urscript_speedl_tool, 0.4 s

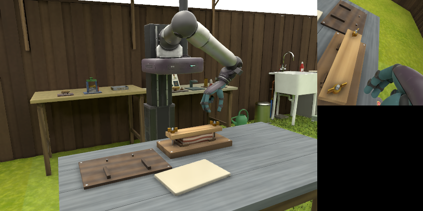R 252 257 1066, 3 99 -12, -99 1 -16, 36, tips 15 21 124, 24 72 125, 6 73 125, -10 40 66, -22 39 60. Base. Camera 397, 0 21 98, 100 2 0

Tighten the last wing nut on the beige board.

speedl(in_tool([-0.193, -0.060, -0.006, 0.04, 0.21, -0.50]), a=5)
rq_move(159)
set_thumb([0.000, 0.000, 0.000])
set_index([0.000, 0.000, 0.000])
set_middle([0.003, -0.002, 0.000])
set_ring([0.000, 0.000, 0.000])
set_little([0.000, 0.000, 0.000])
set_base([0.001, 0.000, -0.001])
